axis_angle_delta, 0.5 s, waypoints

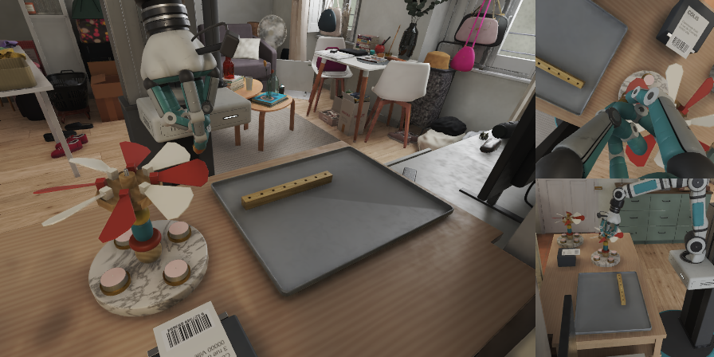R 568 -124 234, 29 5 -96, -43 -89 -17, 25, tips 0 29 100, 14 -4 146, 5 -16 115, -5 -15 116, -13 -4 145. Base. Camera 959 -258 431, -68 47 -56, 55 83 3

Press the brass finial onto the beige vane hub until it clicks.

position: 2.6 10.1 -4.4; rotation: -0.86 0.14 0.50 22.1; gripper: 3.2; thumb: 0.0 -0.1 0.0; index: -0.5 0.1 -0.3; middle: -1.8 -0.1 -2.0; ring: 1.8 -0.2 -2.0; little: 0.5 0.0 -0.2
base: 0.0 0.0 0.0
